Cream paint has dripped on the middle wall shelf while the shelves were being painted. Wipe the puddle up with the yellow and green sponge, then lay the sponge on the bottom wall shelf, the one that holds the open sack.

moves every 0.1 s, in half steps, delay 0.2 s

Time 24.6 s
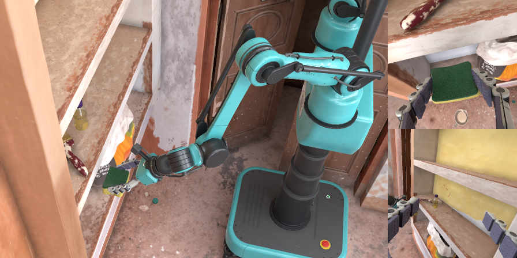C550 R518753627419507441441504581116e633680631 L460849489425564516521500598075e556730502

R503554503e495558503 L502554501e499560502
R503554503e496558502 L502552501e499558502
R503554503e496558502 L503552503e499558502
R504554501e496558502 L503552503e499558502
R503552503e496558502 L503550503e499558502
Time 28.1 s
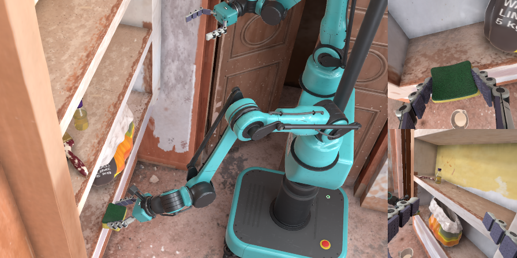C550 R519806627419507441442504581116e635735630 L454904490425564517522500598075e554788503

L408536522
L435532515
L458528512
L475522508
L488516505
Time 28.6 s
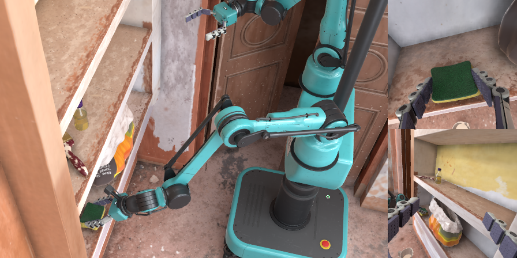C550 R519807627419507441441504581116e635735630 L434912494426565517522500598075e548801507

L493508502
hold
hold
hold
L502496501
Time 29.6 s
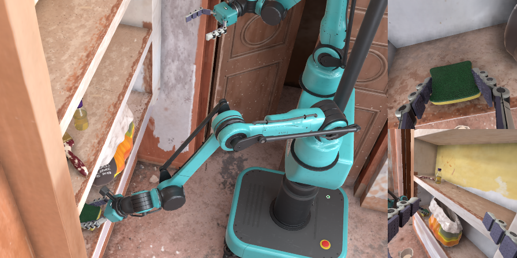C550 R519807627419507441441504581116e635735630 L431915495425564517522500598076e546806508

hold
hold
hold
L507490498
L514484499500500500503
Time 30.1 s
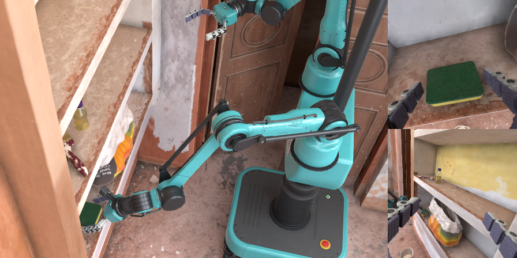C550 R519807627419507441441504581116e635735630 L431915495425564517522500598111e546806508

L531472495
L549458492500500500505
L573446486
L592438481
L608438479
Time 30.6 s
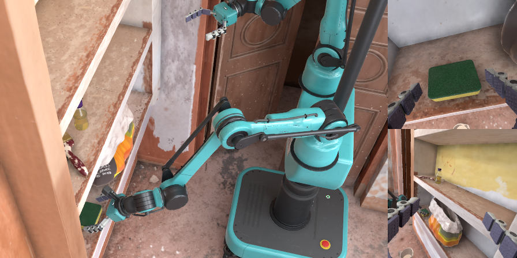C550 R519807627419507441441504581116e635735630 L434912494425564517522500598116e547802508

L620440476
L620446476500500500500
L613454478
L592464484
L569474487
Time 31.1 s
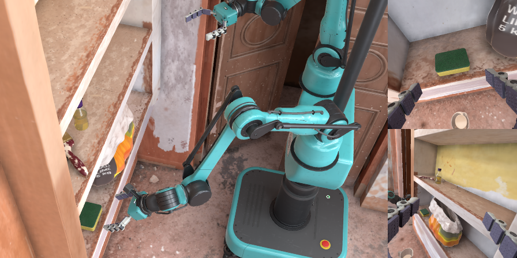C550 R519807627419507441441504581116e635735630 L454901490425564516521500598116e555785504

L542482494
hold
hold
hold
hold
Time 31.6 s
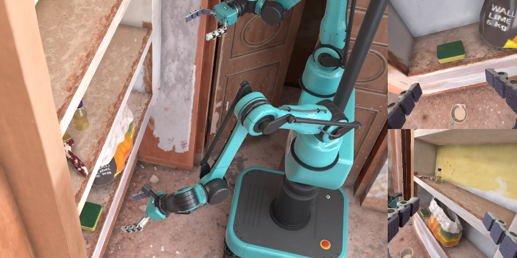C550 R519807627419507441441504581116e635735630 L467897487425564517521500598116e561778501

hold
hold
hold
hold
hold
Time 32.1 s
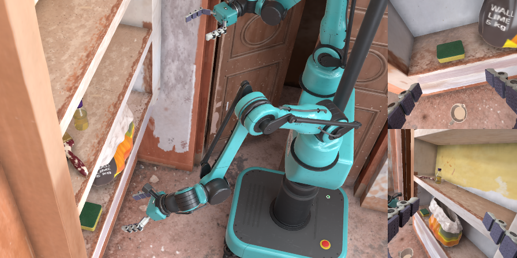C550 R519807627419507441441504581116e635735630 L467897487425564517522500598116e561778501

hold
hold
hold
hold
hold
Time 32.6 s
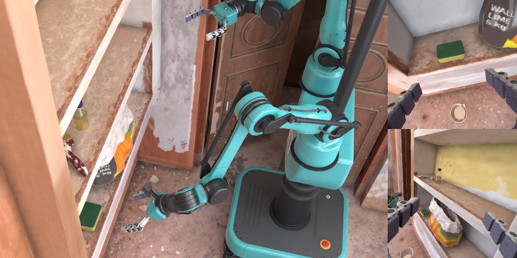C550 R519807627419507441441504581116e635735630 L467897487425564517522500598116e561778501

hold
hold
hold
hold
hold
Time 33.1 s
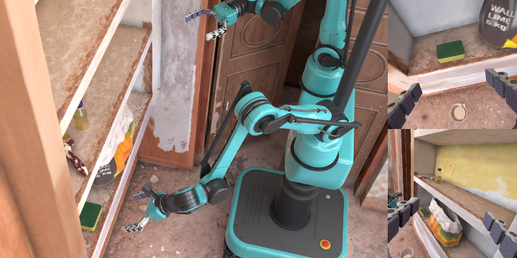C550 R519807627419507441441504581116e635735630 L467897487425564517522500598116e561778501

done
